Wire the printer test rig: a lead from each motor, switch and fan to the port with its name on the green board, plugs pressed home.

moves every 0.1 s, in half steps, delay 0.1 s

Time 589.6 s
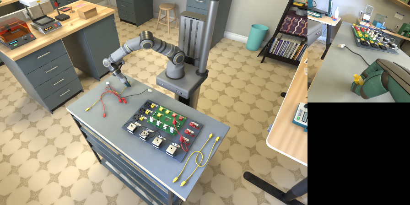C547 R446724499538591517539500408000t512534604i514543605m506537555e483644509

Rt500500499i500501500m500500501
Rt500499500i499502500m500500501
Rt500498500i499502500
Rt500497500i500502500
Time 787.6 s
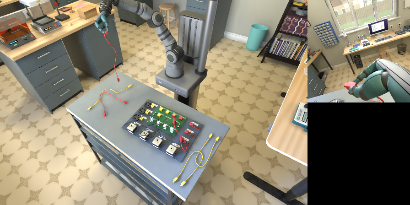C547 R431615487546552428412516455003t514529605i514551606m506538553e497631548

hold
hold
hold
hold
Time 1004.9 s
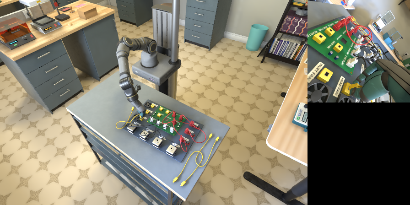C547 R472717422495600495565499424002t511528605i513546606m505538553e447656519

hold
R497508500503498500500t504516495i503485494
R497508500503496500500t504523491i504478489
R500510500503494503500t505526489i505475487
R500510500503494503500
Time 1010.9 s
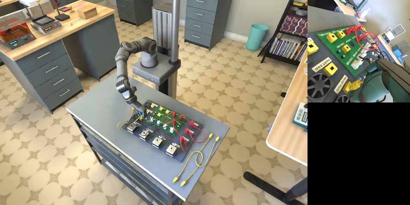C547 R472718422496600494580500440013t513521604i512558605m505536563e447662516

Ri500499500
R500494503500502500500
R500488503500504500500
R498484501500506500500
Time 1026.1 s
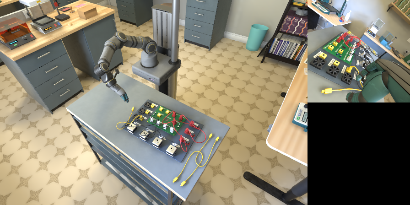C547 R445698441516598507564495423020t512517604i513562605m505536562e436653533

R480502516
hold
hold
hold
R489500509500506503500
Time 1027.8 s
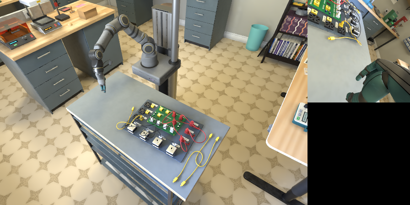C547 R411701468491599513515514402020t512517604i513562605m505536562e440635556

R421504561514536520500
R420504560515534519500
R423504557515532516500
R437502546513526513500
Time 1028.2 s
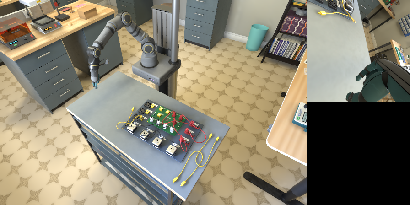C547 R396701480484596524491522403020t512517604i513562605m505536562e445631557

R454502532510518510500
R475500517
R491500508503504503500
hold
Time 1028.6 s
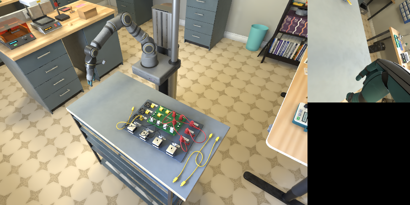C547 R388702485482593531480527406020t512517604i513562605m505536562e446631556

hold
hold
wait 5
B500503500
R500500500 B500511500
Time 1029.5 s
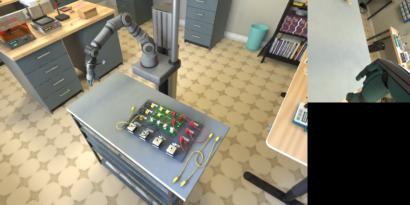C547 R389702485482593531479527406020t512517604i513562605m505536562e446631556

B500523500
B500536500
R503500495 B500547500
B500556500
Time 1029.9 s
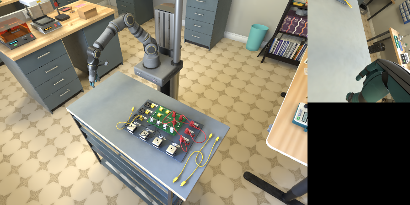C547 R395702481482593530479527406020t512517604i513562605m505536562e452631551

B500563500
B500567500
B500569500
B500569500
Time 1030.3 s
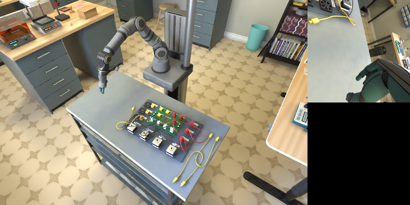C547 R414702465482593531479527406020t512517604i513562605m505536562e471631536

B500566500
B500560500
B500552500
B500543500
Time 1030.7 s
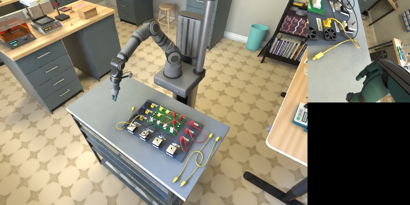C547 R435702448481593531479527406020t512517604i513562605m505536562e492631519

B500532500
B500519500
hold
hold
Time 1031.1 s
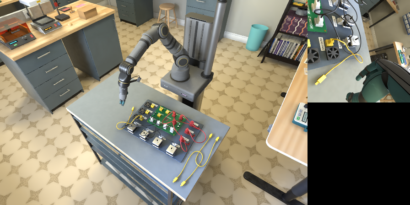C547 R446702439481593531479527406020t512517604i513562605m505536562e503631510

hold
hold
R502498499498506501500t500501500i500499500
R502498499497514503500t500503500i500497500
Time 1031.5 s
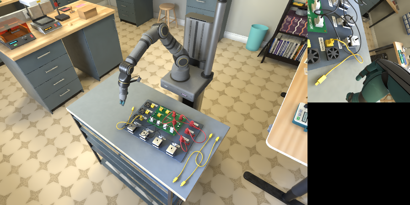C547 R446702439482593531479527406020t512517604i513562605m505536562e503631510

R503496495495526504500t501513498i501488498m500500498
R507494492495536504500t500501500i500499500m500500501
R508492491495542507500t501511498i501489498m500500499
R509492492495544509500t500496501i499504501m500500501
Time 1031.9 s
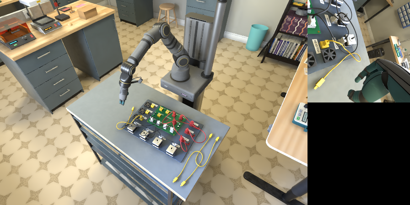C547 R447701438484594531467524409009t513524603i513555604m505536561e506630509

R509492492496544511500
R508492491497544513500
R508492491500544513500
R508494491501544514500
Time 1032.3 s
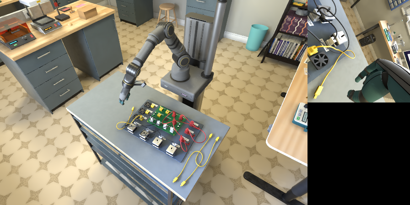C547 R448700437487594532442519421013t513521604i513558605m505536562e511628505

R510492490504544515500
R510494490505544516500
R508494488508542517500
R507494489511542517500
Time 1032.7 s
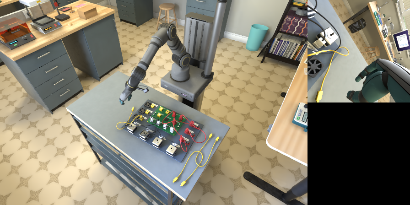C547 R450699436488592537421514440014t513520604i513558605m505536562e514628500

R507494489514540517500
R508496491515540516500
R508502491518540513500
R507508489521540514500
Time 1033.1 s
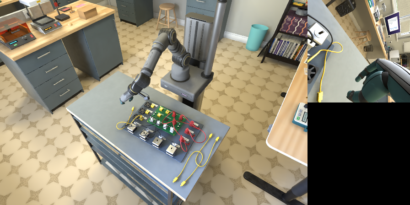C547 R452698434490588547408509462014t513520604i513558605m505536562e513632492

R507522489523538512500
R507532489523538512500
R505542491524538511500
R505548491525536508500
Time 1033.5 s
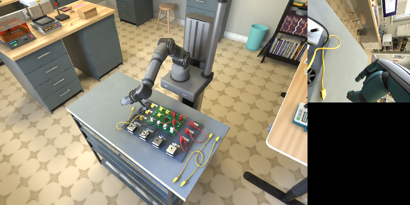C547 R453701433496580559401505487014t513520604i513558605m505536562e511641480

R505556496522532505500
R504558502518526503500
R502554509513518503500
R502542512507510502500
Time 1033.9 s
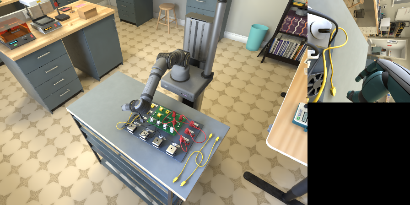C547 R455710432507572569400501508014t513520604i513558605m505536562e509657469

R500524510
hold
R498502501
hold
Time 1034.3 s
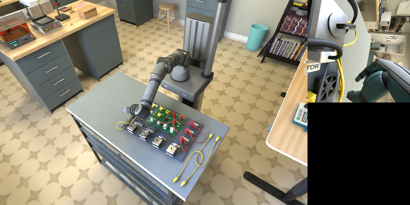C547 R455715433509569571401500513014t513520604i513558605m505536562e508661468

hold
R501504507
R500508516497500500500
R501516530e489470522
R503522539496502501500
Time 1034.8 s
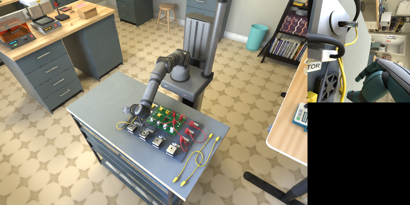C547 R455716434509570571401500512014t513520604i513558605m505536562e508660468

R503526539
R502526532497502500500
R501526520
R500526513499500498500
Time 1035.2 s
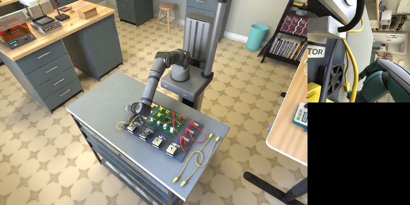C547 R456720440509571570401500513014t513520604i513558605m505536562e507654472

R499520506
R498514504
hold
hold
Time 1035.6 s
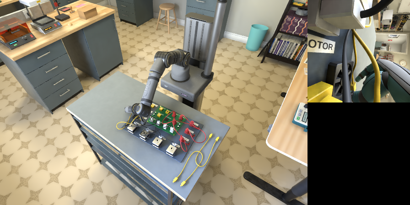C547 R456724442510571569401500513014t513520604i513558605m505536562e506654473

hold
Rt500505500i500495500
hold
Rt500505500i500495500
Rt501505500i501494500
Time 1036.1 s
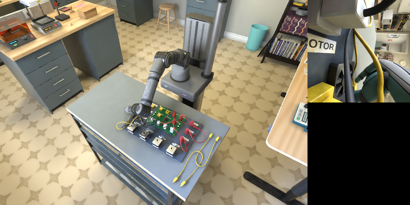C547 R456725442510571569401500513009t512524604i512555606m505536562e506655473

R500500500i501494500
Rt500504500i501494500
Rt500504500i501493500
Rt500504500i501493499
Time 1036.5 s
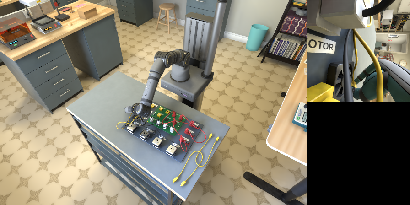C547 R456724442510571569401500513003t513528604i513551606m505536562e506655472

Rt500501500
Rt500505498i501492497
Rt501510496i502487495m500500497
Rt502515495i503485494
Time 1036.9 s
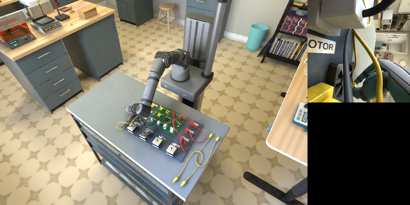C547 R456724442509571569401500513002t513528605i513549606m505536562e506655472

R500498500
R500490500m500500497
R502476499
R505458496t501511496i501487495m500500497
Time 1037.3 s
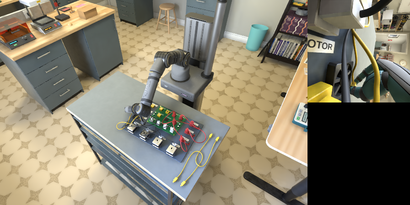C547 R456723442510571569401500513000t513529604i515548606m505537558e507654473

R507448492t501507498i500491497m500500497
R507448489t501506498i500493497
R505460491i501493498m500500498
Rm500501499
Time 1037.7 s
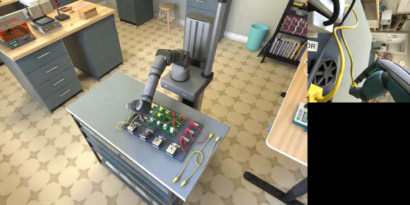C547 R457715440510572569401500513001t513529604i513548606m505537555e508651474

R502492499
hold
hold
Re489502506
Re476506512
